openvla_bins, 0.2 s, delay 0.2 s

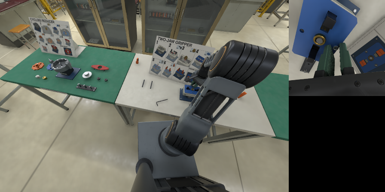R 366 -82 703, 1 50 87, -47 -76 44, 14. Base. Camera 661, 0 -51 -86

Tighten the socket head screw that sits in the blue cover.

124 126 129 128 81 49 38 128 128 128
